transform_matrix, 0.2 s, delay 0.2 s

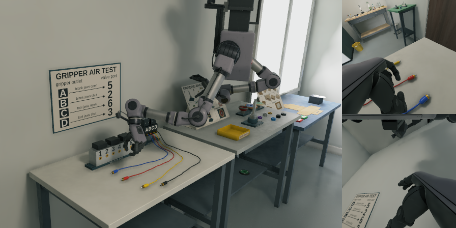R 225 -74 305, 82 54 -17, 27 -10 96, 96, tips 15 -12 123, 26 105 124, 5 106 125, -16 106 122, -40 102 103. L 438 544 99, 32 14 -94, 79 -58 18, 15, tips 15 -25 108, 23 -67 109, 5 -44 74, -11 -40 66, -27 -38 59. Base. Camera -9 1887 746, 18 -94 -30, -98 -20 5
right matrix: -0.499 0.266 0.825 0.225 0.836 -0.105 0.539 -0.074 0.230 0.958 -0.170 0.305; gripper: 0.096; thumb: 0.015 -0.012 0.123; index: 0.026 0.105 0.124; middle: 0.005 0.106 0.125; ring: -0.016 0.106 0.122; little: -0.040 0.102 0.103
left matrix: 0.517 0.793 0.322 0.438 0.801 -0.581 0.143 0.544 0.301 0.184 -0.936 0.099; gripper: 0.015; thumb: 0.015 -0.025 0.108; index: 0.023 -0.067 0.109; middle: 0.005 -0.044 0.074; ring: -0.011 -0.040 0.066; little: -0.027 -0.038 0.059
base: 0.000 0.000 0.000

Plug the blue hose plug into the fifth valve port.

left matrix: 0.425 0.849 0.312 0.468 0.850 -0.493 0.183 0.547 0.309 0.187 -0.932 0.063; thumb: 0.016 -0.025 0.109
